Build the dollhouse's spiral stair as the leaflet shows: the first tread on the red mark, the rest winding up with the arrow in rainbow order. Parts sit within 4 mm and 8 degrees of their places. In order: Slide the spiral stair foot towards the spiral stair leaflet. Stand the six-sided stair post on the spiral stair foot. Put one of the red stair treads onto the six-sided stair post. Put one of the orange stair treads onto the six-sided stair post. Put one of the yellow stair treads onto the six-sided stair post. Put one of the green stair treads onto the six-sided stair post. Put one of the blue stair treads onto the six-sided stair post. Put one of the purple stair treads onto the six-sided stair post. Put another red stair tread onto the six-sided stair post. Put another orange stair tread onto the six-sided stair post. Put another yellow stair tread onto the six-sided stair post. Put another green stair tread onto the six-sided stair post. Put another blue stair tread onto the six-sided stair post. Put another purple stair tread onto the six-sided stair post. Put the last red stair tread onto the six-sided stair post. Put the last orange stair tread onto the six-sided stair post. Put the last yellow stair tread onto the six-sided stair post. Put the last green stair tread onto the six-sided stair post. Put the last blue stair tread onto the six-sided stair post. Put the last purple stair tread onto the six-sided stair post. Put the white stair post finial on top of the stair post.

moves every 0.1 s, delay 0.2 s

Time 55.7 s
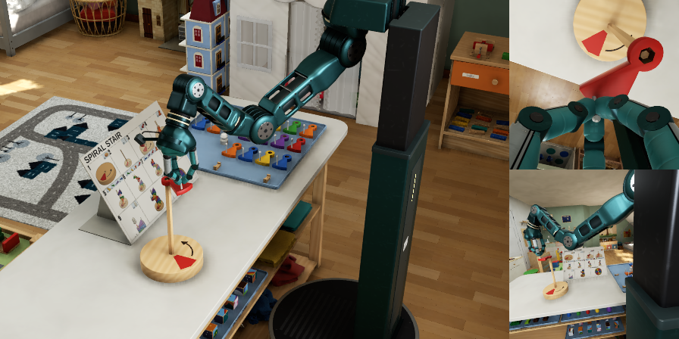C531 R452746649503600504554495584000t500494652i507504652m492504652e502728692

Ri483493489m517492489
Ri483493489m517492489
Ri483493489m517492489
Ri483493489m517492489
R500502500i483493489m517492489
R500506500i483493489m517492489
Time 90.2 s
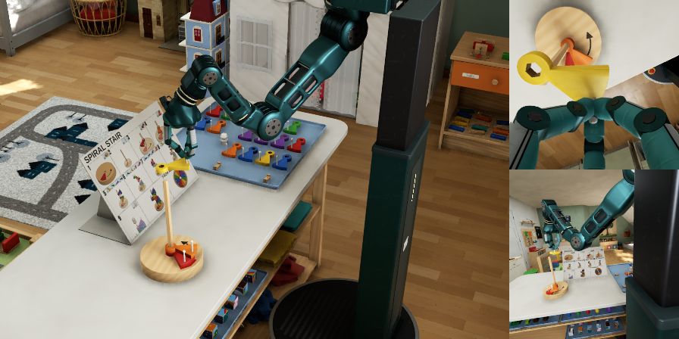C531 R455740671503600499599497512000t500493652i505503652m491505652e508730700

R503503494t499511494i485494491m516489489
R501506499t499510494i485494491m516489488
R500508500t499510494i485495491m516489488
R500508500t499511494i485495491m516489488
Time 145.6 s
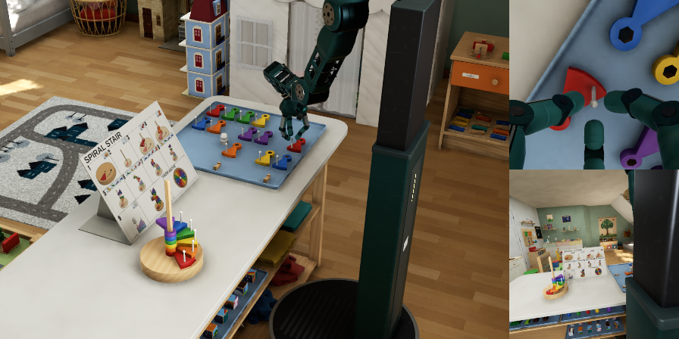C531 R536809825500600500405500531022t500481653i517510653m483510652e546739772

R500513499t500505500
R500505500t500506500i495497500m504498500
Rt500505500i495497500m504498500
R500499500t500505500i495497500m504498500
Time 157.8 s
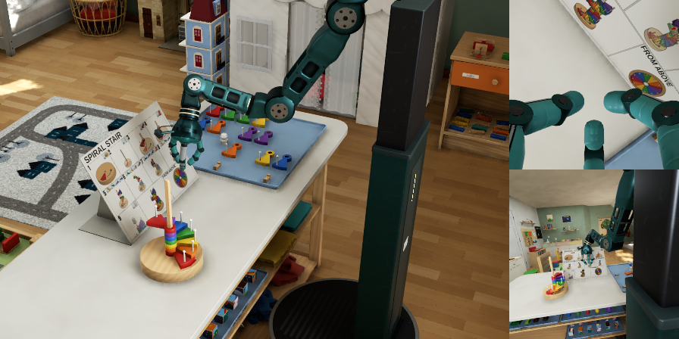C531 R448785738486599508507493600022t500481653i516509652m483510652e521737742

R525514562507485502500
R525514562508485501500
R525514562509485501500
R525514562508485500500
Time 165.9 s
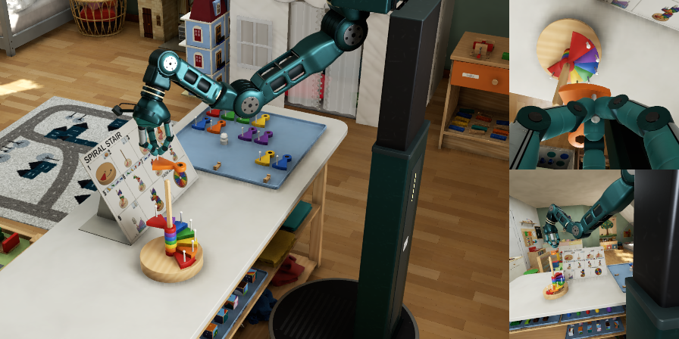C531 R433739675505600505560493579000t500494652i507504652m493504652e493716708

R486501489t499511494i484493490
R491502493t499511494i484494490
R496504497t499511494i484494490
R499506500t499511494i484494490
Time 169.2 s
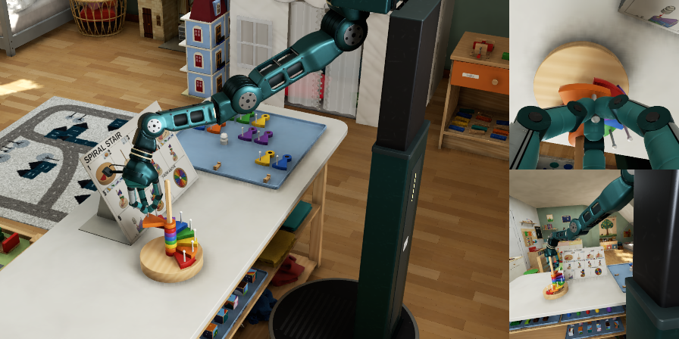C531 R426782669508600503560492579000t500494652i507504652m493504652e492712706

Rt499511494i483495490
Rt499511494i483495490
Rt499511494i483495490
Rt499511494i483495490
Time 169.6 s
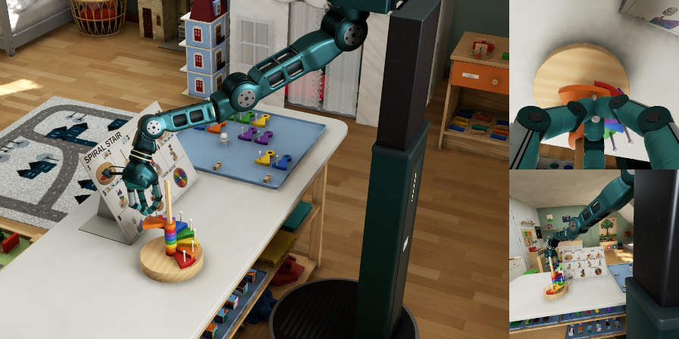C531 R425783669508600503560493579000t500494652i507504652m493504652e491710706

Rt500506497i490497495m510495494
Rt500501500i499500500m501499500
Rt500499500i501500500m499500500
R500499500t500499500i501501500m499501500
Rt500498499i501501499m499501499
R500500500t500498499i502501499m498501499
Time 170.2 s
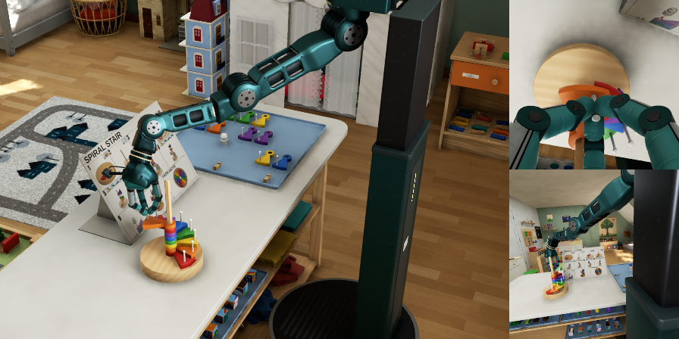C531 R425783669508600503560493579001t500492653i508505653m492505653e491710706

Rt500491500i507504500m493504500
Rt500490500i508504500m493504500
hold
hold
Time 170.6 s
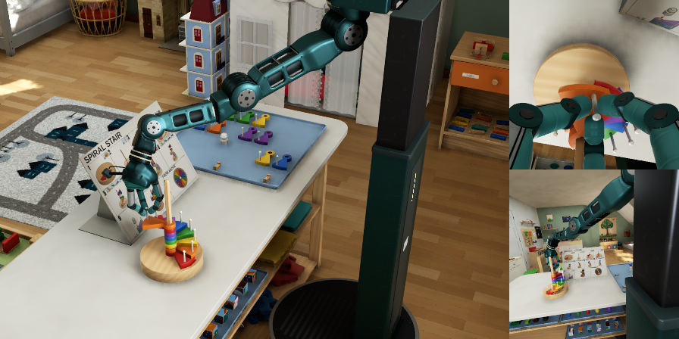C531 R425783669508600503560493579012t500486652i512507652m488507652e491710706

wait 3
R500499500
R500497500
R500495500
R498488501
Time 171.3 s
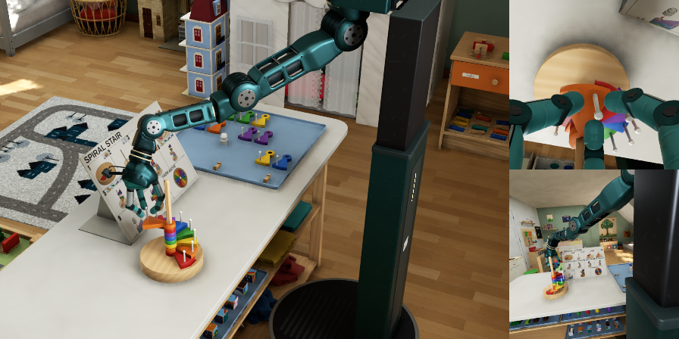C531 R425783669508600503560493579022t500481652i517510652m484509652e491710706

R496477502
R495471503
R495474503
R496482502
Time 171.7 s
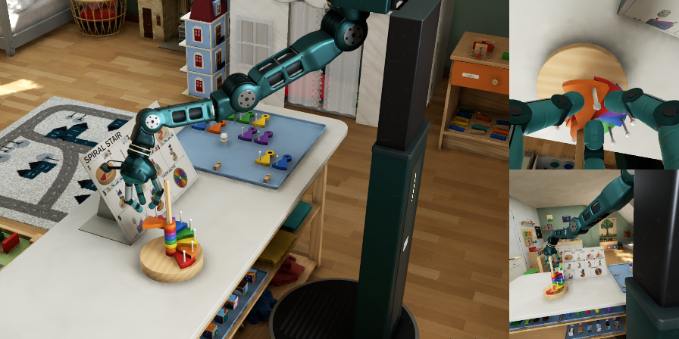C531 R424777669507600503560493579022t500481652i517510652m484509652e491711706

R498492501500500500500
R499498500
hold
hold
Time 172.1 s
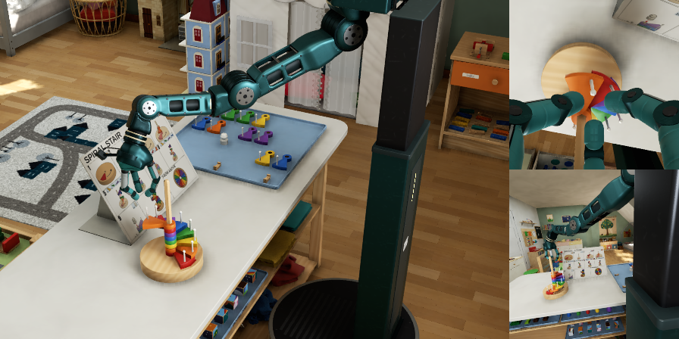C531 R422769670507600503560493579022t500481652i517510652m484509652e490709707

R500499501
R500493501e500494500
R500486500e500486500
R500479500e501482500
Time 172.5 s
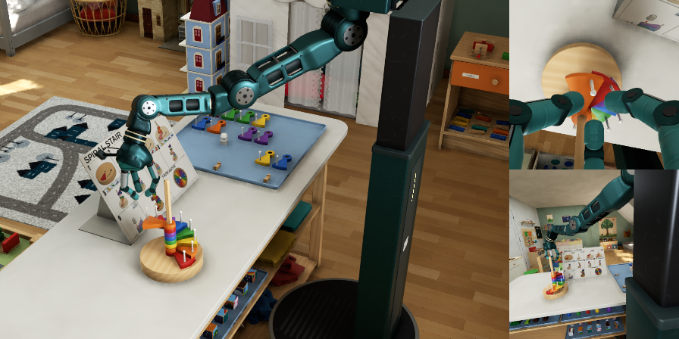C531 R422769670507600503560493579022t500481652i517510652m484509652e490709707

R501476500e501482500
R501479500e501482500
R501481500e500481500
R500481500e500480500
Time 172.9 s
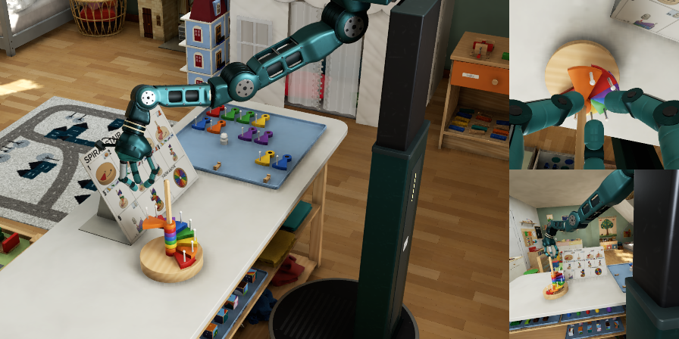C531 R422761670507600503560493579022t500481652i517510652m484509652e490702707

R500481500e500480500
R500480500e500480500
R500480500e500481500
R500482500e500482500
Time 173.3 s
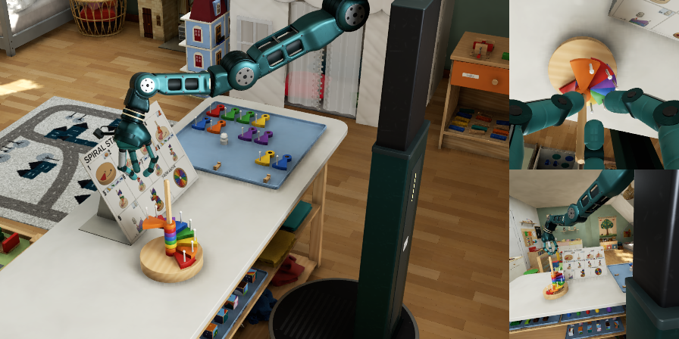C531 R422752670507600503560493579022t500481652i517510652m484509652e490693707

R500487501e500482500
Re500487500
R500499500
hold
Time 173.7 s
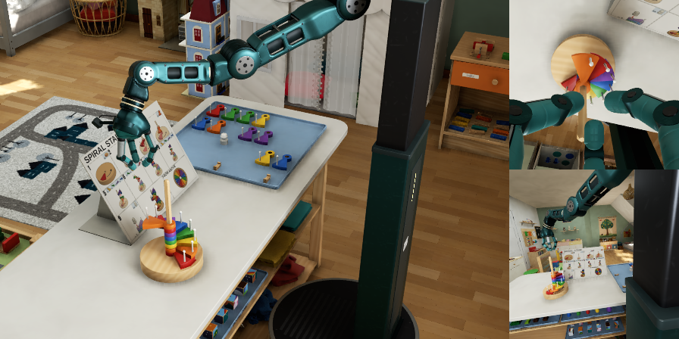C531 R422745670507600503560493579022t500481652i517510652m484509652e490685707

hold
hold
R503502507500499500500
R508506515500497501500
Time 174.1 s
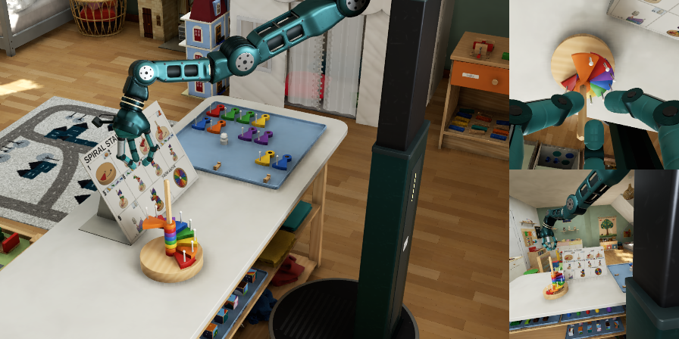C531 R422745670507600503560493579022t500481652i517510652m484509652e490684707

R517513528499495501500
R526518540499493501500
R532521549500491502500
R534522551500490502500
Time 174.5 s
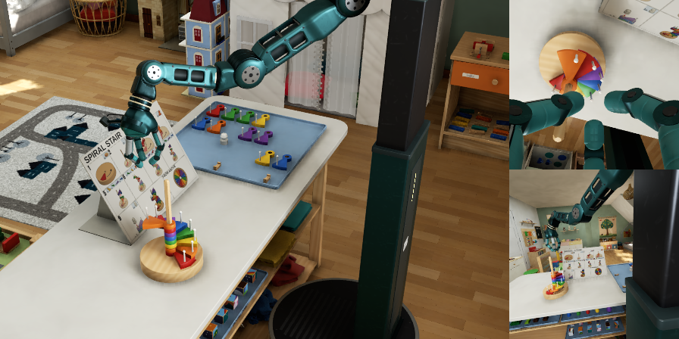C531 R427749679506600503556495583022t500481652i517510652m484509652e494695712

R535524552501490502500
R535524553501490501500
R534524553501490501500
R533523552501490501500
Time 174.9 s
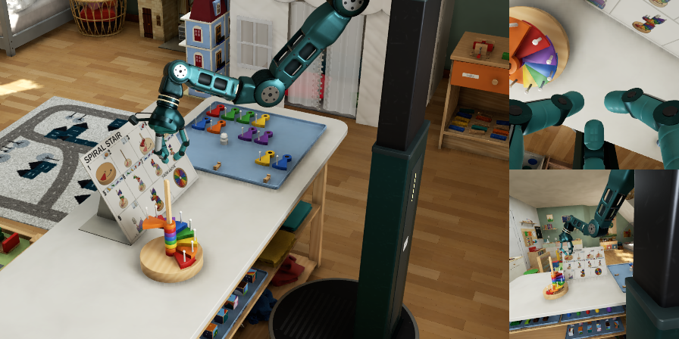C531 R442758701501600504544496590022t500481652i517510652m484509652e509716725

R534523552502490501500
R534523552502490502500
R534524552502491502500
R533523552502491501500
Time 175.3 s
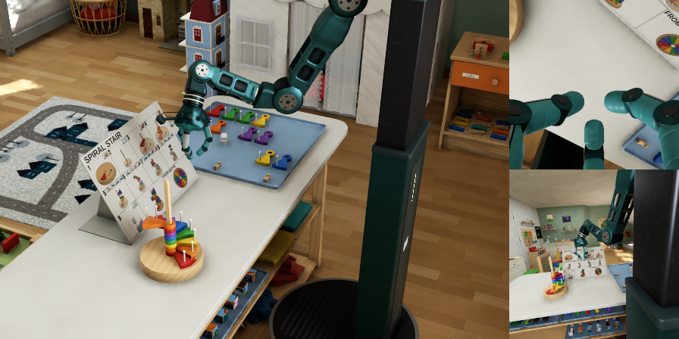C531 R457768724497600505530496595022t500481652i517510652m484509652e525727736

R533523552503490501500
R533523551504490501500
R533523551504491501500
R533523552504491501500
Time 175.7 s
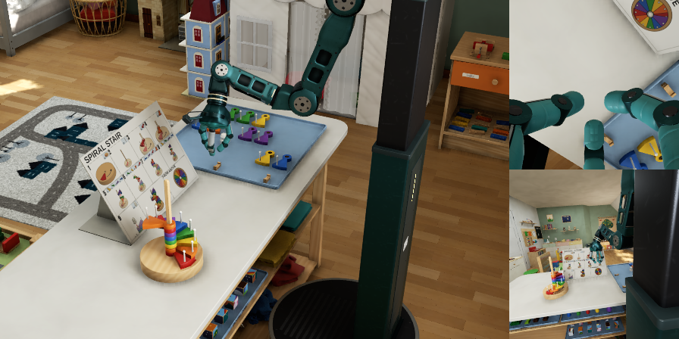C531 R471778747493599507515494599022t500481652i517510652m484509652e539732742

R533524552504490500500
R533523552505490500500
R533523552505491499500
R533524552504491498500
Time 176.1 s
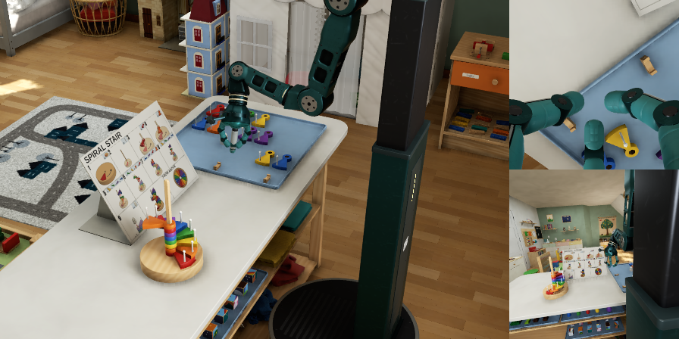C531 R486789770490599511501489599022t500481652i517510652m484509652e547734746

R531524551502491496500
R529524549499491494500
R523524540495493493500
R516523528492495492500
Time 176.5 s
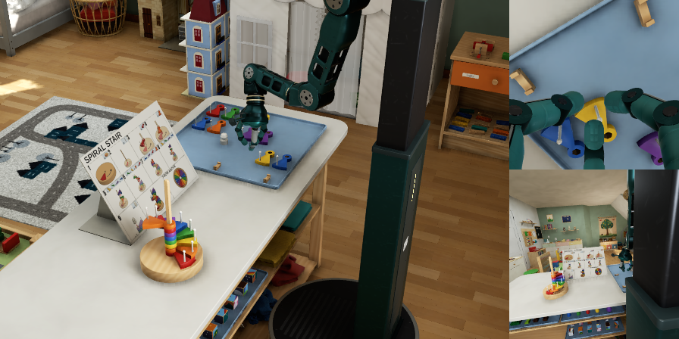C531 R498798789490599513489486598022t500481652i517510652m484509652e548733752

R508517514493497494500
R502510504495499496500
R501505500
R500501500
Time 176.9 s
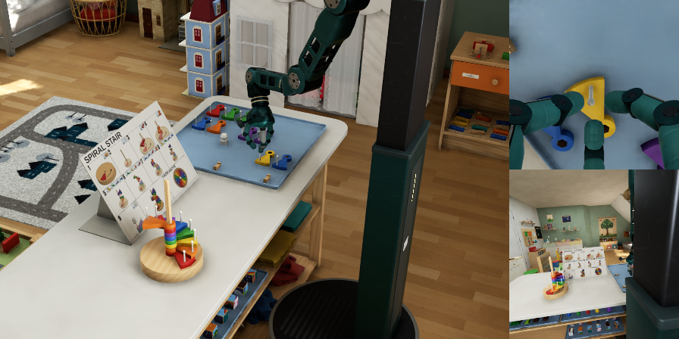C531 R506808801499600501479499598022t500481652i517510652m484509652e540727767

hold
hold
R500509500t500502500i498499500m502499500
R500517500t500504500i496498500m504498500
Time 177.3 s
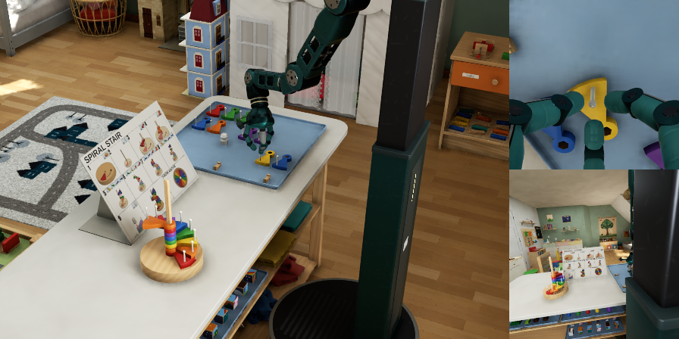C531 R506809801500600500479500598022t500481652i517510652m484509652e538725770

R500513500
R500505500t500504500i496498500m504498500
Rt500504500i496498500m504498500
R500499500i496498500m504498500
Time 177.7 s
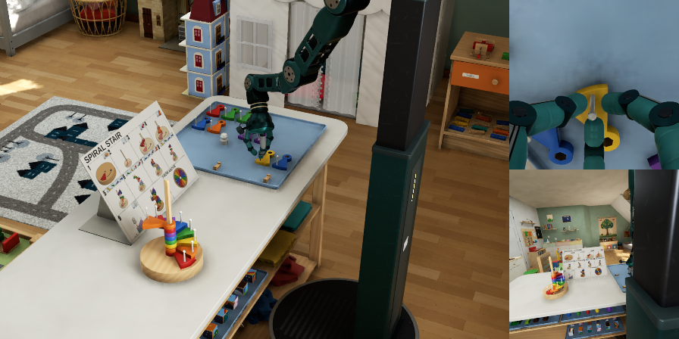C531 R506814801500600500479500598015t500484652i514508652m487508652e537723772

R500496501t500504500i496498500m504498500
R500492500t500504500i496498500m504498500
R500486500i496498500m504498500
R500482500t500499500i499500500m501500500
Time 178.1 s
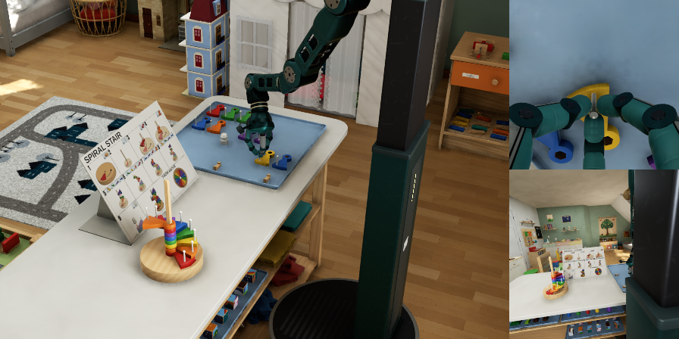C531 R506813801500600500479500598006t500488652i510506652m490506652e537723772

R500483500t500504498i494496496m507496496
R500489499t500509495i488493492m513493491
R500494500t500513493i484491489m516491488
Rm514492490
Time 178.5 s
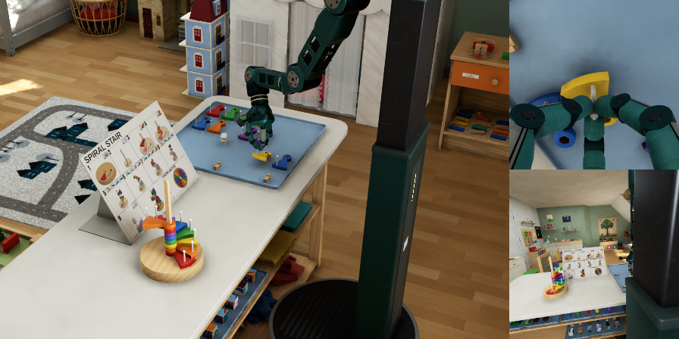C531 R506806801500600500479500598003t500489652i509505653m492505653e539726769

Rt500511494m512493492
Ri486492491m511493493
R499499501
R492495503502501499500
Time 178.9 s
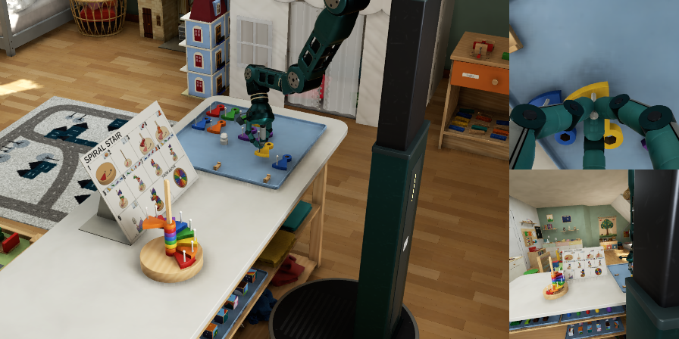C531 R506805801500600500479500598000t500491651i507504651m495503650e540726768

R483489506505502498500
R468480510508503496500
R455472512511504495500
R448466508512505496500
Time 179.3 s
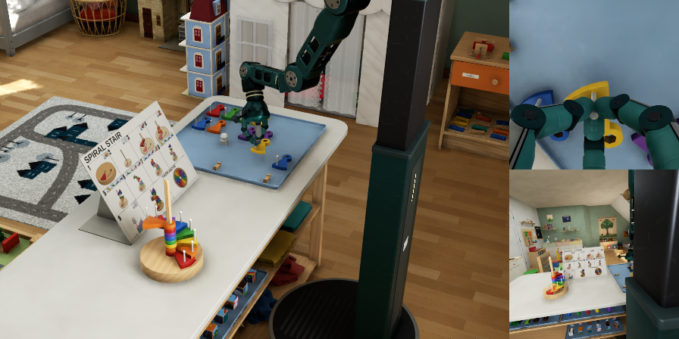C531 R503803803502600503481497598000t500491651i507504651m495503651e538725768

R445463503512506497500
R446461496512507499500
R447460490511507500500i487491491m511493493
R449460484510507501500i487491491m511493493
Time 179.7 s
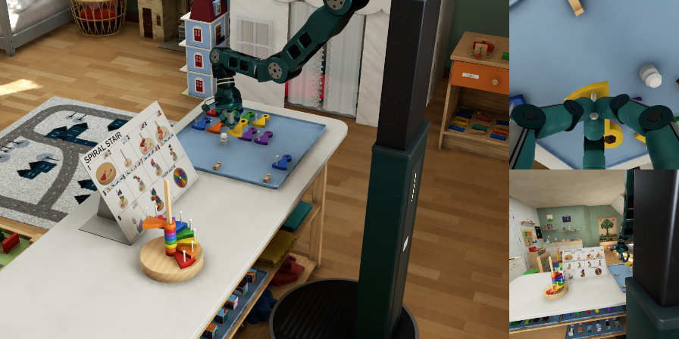C531 R478786807510597522489479597000t500491651i507504651m495503651e524718770

R450460479509507502500i487490491m511493493
R452461475507507503500i487490491m511493493
R455461471506507504500i487490491m511493493
R459460466506508504500i487490491m511493493
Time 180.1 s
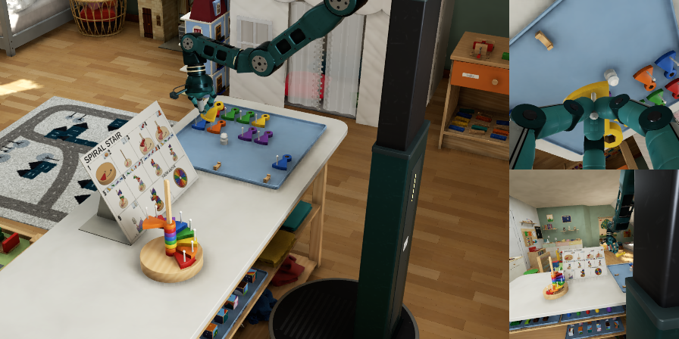C531 R456769799511593535500464593000t500491651i507504651m495503651e510711766

R462460463505508504500i487490491m511493493
R464461460503507505500i487490491m510493493
R467462457502507505500i487490491m510493493
R471462454502507505500i487490491m510493493
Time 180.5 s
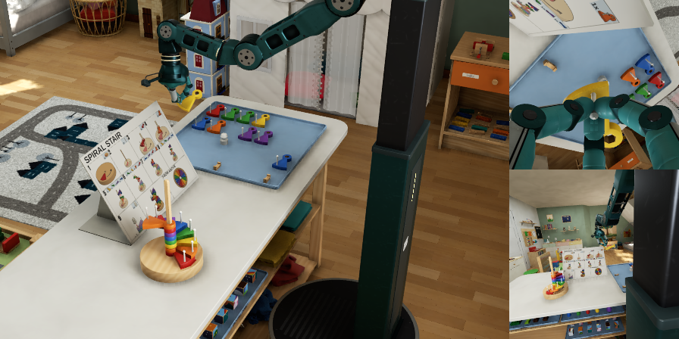C531 R438751784510590541513458590000t500491651i507504651m495503651e498702758

R474462452501507506500i487490491m510493493
R477462450500507506500i487489491
R480462448499507506500i487489491
R483463447498506505500i487489491m510493494
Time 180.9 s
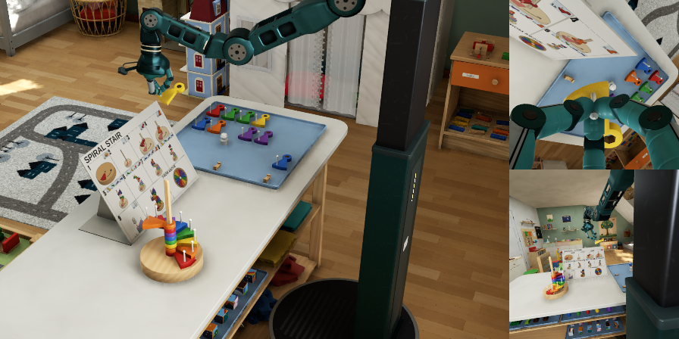C531 R426734763507590542526457587000t500491651i507504651m495503651e490693747

R486464446497506505500i487489491m510493494
R490464445497506505500i487489491m510493494
R493464445496506505500i488489491m510493493
R496465444495506505500i488489491m510493493
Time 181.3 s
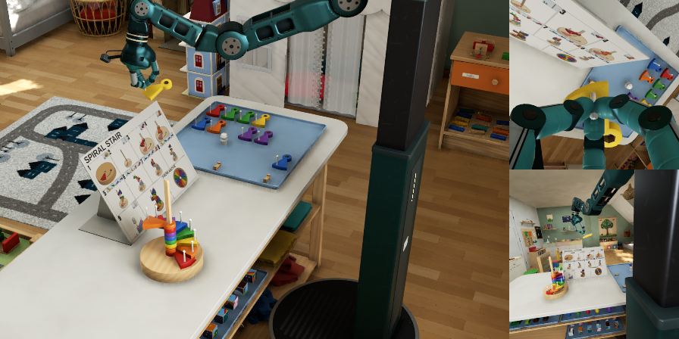C531 R419718739504592539538462585000t500491651i507504651m495503651e484684735

R499465443495506505500i488489490m510493493
R502465444494505504500i488489490m510493493
R504465444493505503500i488489490m510493493
R508466444493505503500i488489491m510493494
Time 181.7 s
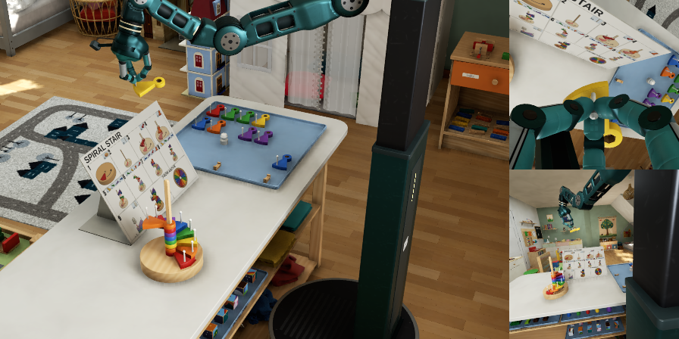C531 R417703714501595532548472583000t500491651i507504651m495503651e482676723

R511466445493505503500i488488491m509493494
R513466445492505503500t501512493i488488491m509493493
R515466445491504502500t501512493i488488491m510493493
R518466446491504502500i488488491m509493494
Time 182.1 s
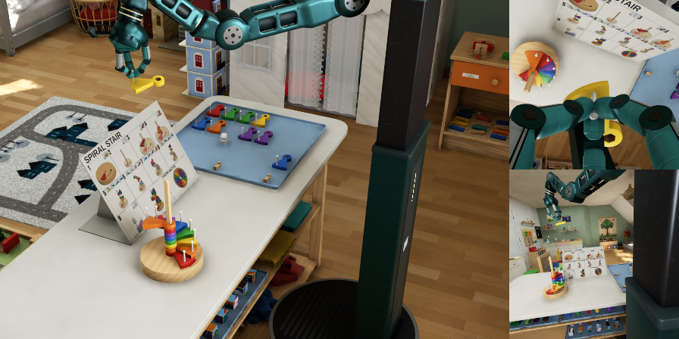C531 R421688690498598522555483582000t500491651i507504651m495503651e483667711

R521466448491504501500i488488491m509493494
R523467451491503501500i488488491m509493494
R522469456491502500500i488488491m509493494
R517477467493502500500i488488491m509493494
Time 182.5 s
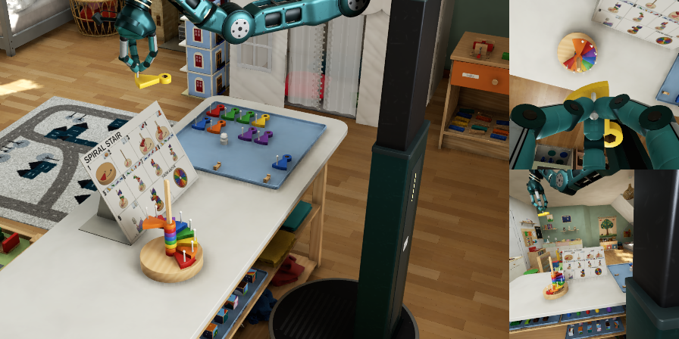C531 R429673666497600509560495580000t500491651i507504651m495503651e486658699

R512485480495501500500i488488491m509493494
R506493491t501512493i488488490m509493494
R501498498t501512493i488488490m509493494
Rt501512493i488488490m509493494
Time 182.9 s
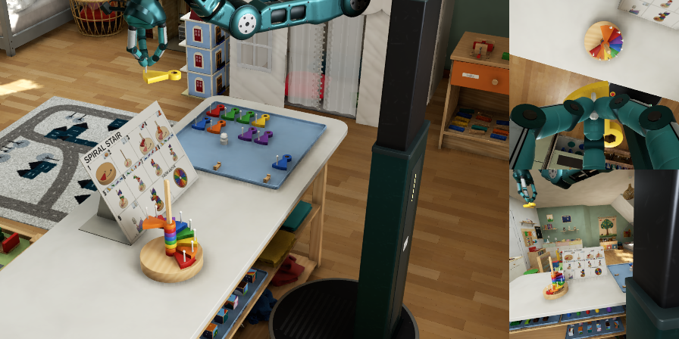C531 R436664652497600499562503578000t500491651i507504651m495503651e490652692

Rt501512493i488488491m509493494
Rt501512493i488488491m509493494
R500502500t501512493i488488491m508493494
R500506500t501512493i488488490m508493494e499505501
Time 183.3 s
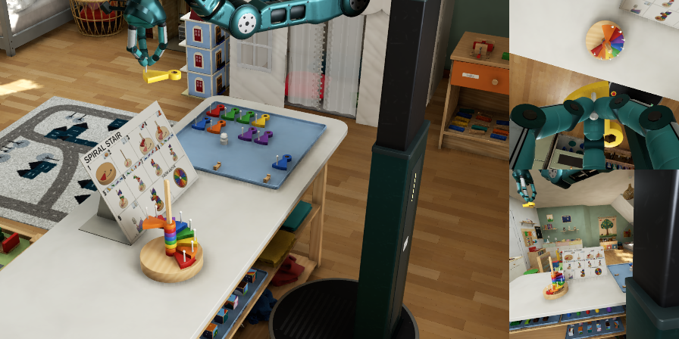C531 R436664652497600499562502578000t500491651i507504651m495503651e490652692

R500510501t501512493i488487490m508493494e499510501
R500514501t501512493i488487490m508493494e499514501
R500517500t501512493i488487491m508493495e500517500
R500520500500501500500t501512493i488487491m508493495e500520500
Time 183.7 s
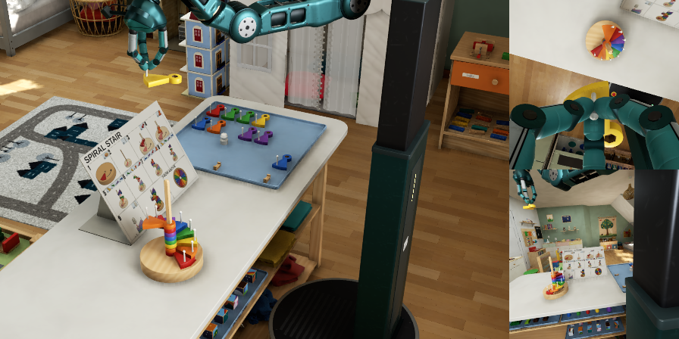C531 R436668652497600499562502579000t500492651i507504651m495503651e490655692

R501523500t501512493i488487491m508493495e500523500
R500520500t501512493i488487490m508493494e500520500
R500520500t501512493i488487490m508493494e500520500
R500521501t501512493i488487490m508493494e499521501
